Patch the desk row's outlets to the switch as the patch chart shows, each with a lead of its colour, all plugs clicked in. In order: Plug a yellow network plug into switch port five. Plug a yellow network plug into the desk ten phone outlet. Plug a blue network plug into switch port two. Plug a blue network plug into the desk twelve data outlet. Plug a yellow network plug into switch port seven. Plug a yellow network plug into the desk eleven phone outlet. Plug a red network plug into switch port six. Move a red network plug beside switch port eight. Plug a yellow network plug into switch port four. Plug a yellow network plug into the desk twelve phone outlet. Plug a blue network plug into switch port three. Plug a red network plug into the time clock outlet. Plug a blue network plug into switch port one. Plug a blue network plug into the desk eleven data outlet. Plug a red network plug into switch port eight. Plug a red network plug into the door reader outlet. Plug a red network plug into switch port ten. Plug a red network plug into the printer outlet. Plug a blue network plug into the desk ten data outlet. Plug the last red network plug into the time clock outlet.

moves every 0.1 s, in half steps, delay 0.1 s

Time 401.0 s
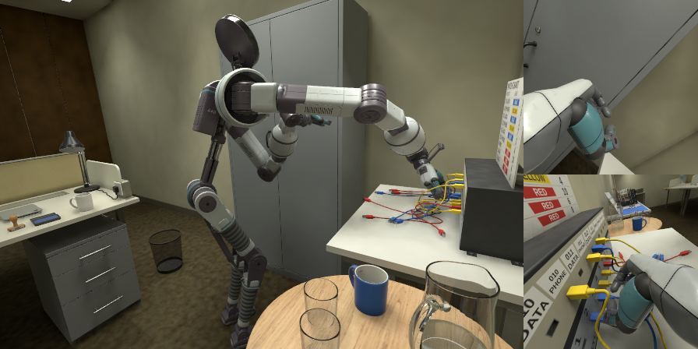C515 R688605506551575457430507429006t524539634i526577636m509554593e601505500 L587526589594534498498500400007t524461633i527422635m509446593e505593632

Rt501501500
R500500500
hold
R499500502501502498500
R499502502501502496500t500501500i500498500
R499506502t500505500i501495500
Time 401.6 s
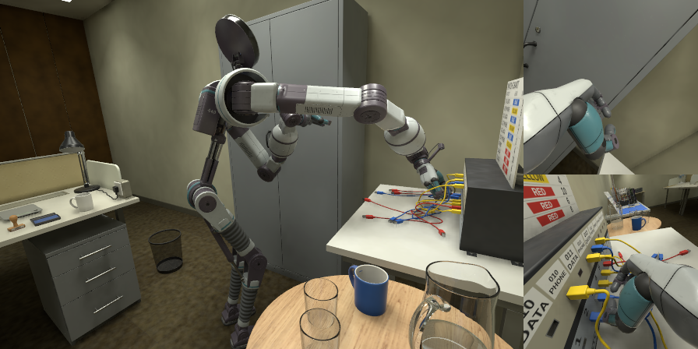C515 R688606506551574456429508430005t524540634i526576636m509554593e601505500 L587526589594534498498500400007t524461633i527422635m509446593e505593632

R497508500500500497500i501495500
Rt500504500i501495500
Rt500504500i501495500
R505500496t500499499i500499499
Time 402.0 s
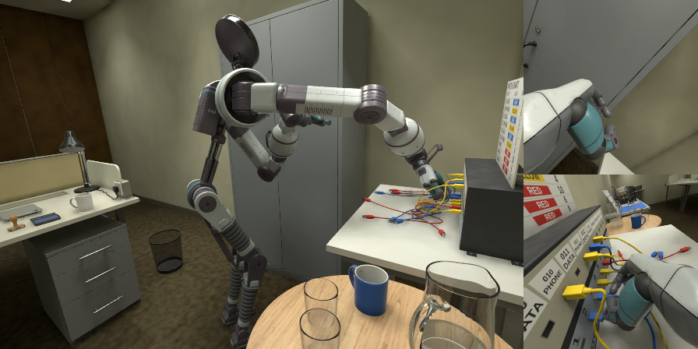C515 R688606506552573456429509430000t524544634i527571636m509554593e601506500 L587526589594534498498500400007t524461633i527422635m509446593e505593632

R510500492t501507496i501492496m500500499
R513500492t502515492i502485492m500500496
R514500490t503521488i504480488
R515500489m500500496
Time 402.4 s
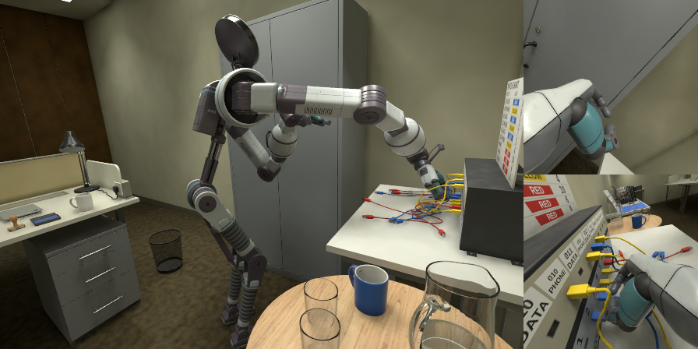C515 R689606505552573456429509430000t522544634i527571636m509554589e601506501 L587526589594534498498500400007t524461633i527422635m509446593e505593632

R518500488m500500496
R518500488t505521489m500500496
R516502487m500500496
hold
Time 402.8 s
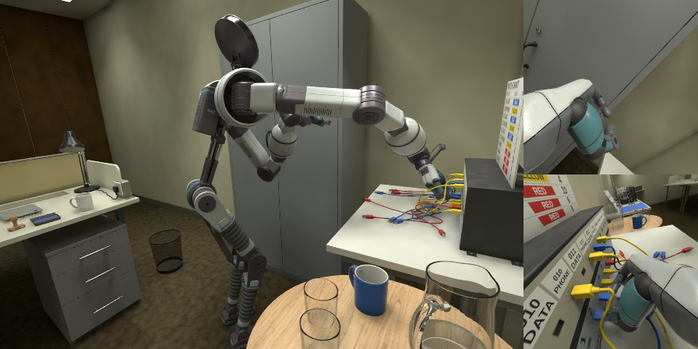C515 R690606505552573456429508430000t521544634i527572636m509554585e601507501 L586526590594534498498500400007t524461633i527422635m509446593e505593632

Rm500500496
hold
Rm500500497
Rm500501498
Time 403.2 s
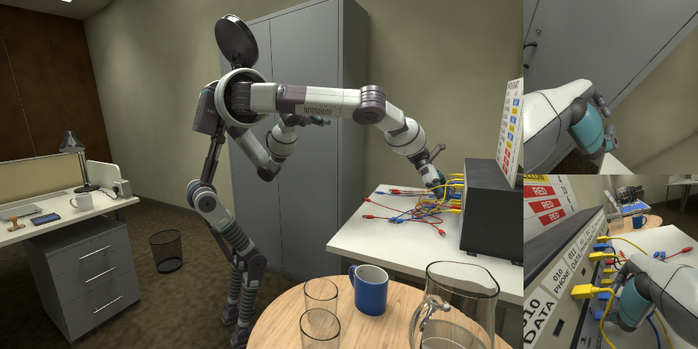C515 R690606505552573456429508430000t521544634i527572636m509554580e601507501 L586526590594534498498500400007t524461633i527422635m509446593e505593632

R520504485
R521504483e501498508
R521502483e501498508
hold
hold
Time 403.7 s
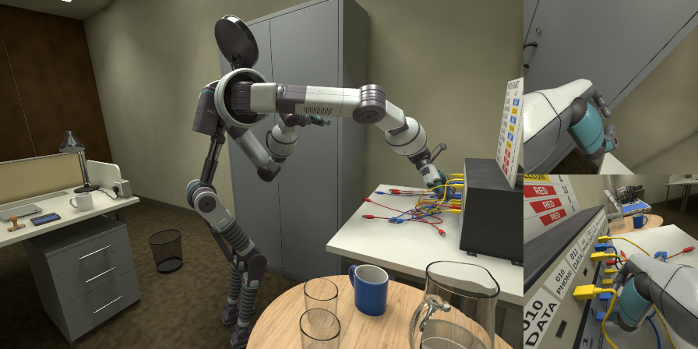C515 R691606504552573456429509430000t521545633i527573636m509555579e602506502 L586526589594534498498500400007t524461633i527422635m509446593e505593632

hold
R505504496
R493504503t505515492i504483491
R489504505t501506497i501494497
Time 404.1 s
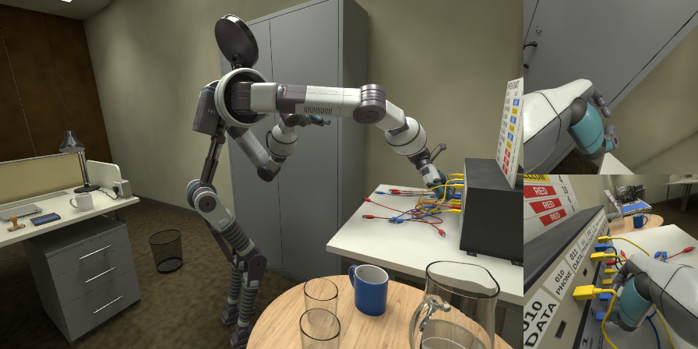C515 R690606505552573456429509430000t523544634i531572637m509555579e602505501 L587526589594534498498500400007t524461633i527422635m509446593e505593632

Rt498500500i497501500
Ri493503500
R498500503t499499499
Rt499498499i499503500
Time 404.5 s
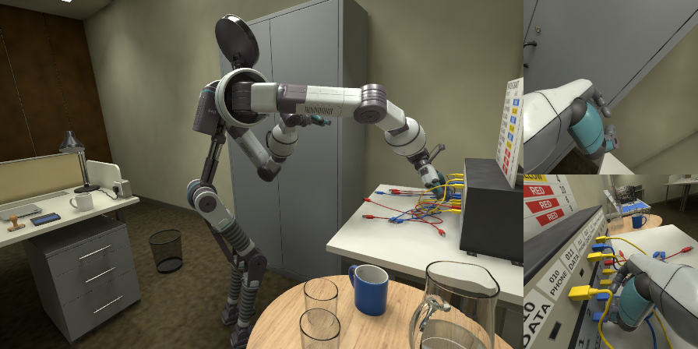C515 R689606505552573456429509430000t521544634i527573637m509555579e602505500 L587527589594534498498500400007t524461633i527422635m509446593e505593632

Rt499496500i499504500
Rt501497500i499503499m500499504
Ri499503499
hold
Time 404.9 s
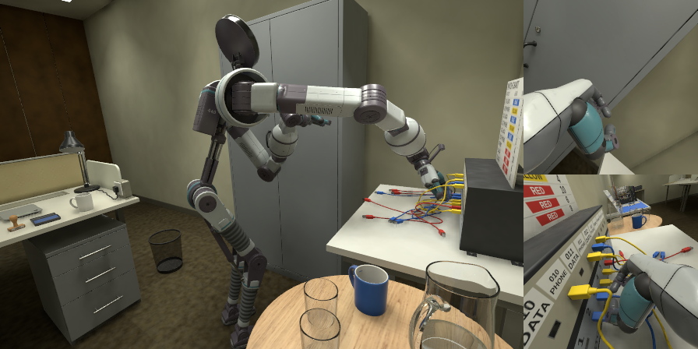C515 R689606505552573456429509430004t522541633i526576635m509554582e602505500 L587527589594534498498500400007t524461633i527422635m509446593e505593632

R493498503t501498500i499503500m500500504
R477486516t501498500i499503500m500500507
R461466529t501498500m500500507
R448442537t501499500i500501500m500500505
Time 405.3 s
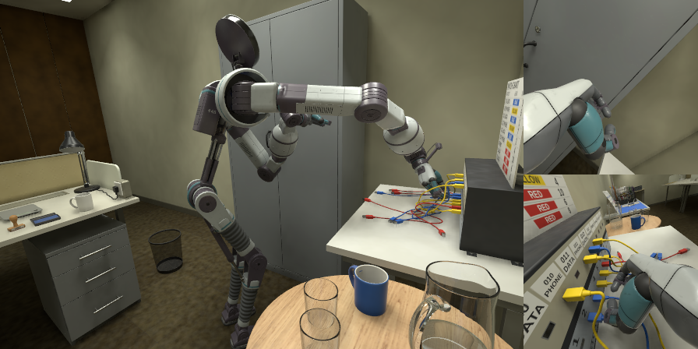C515 R685603509552573456429509430007t523539633i526579635m509554589e601502497 L587527589594534498498500400007t524461633i527422635m509446593e505593632

R445422537500500500500i500499500m500500503e495440465
R453408533498498499500t501500500e495436469
R464400524495496497500e492438470
R474398513489490492500i500499500e491442472
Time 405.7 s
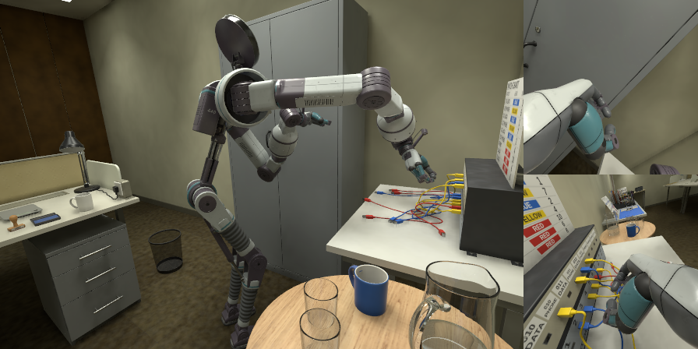C515 R675583516555571457432510428007t524539633i526579635m509554592e600488489 L587526589594534498498500400007t524461633i527422635m509446593e505593632

R481400503482484487500m500500501e488442472
R490400498479480485500
R499400492478478482500
R503406485478478480500
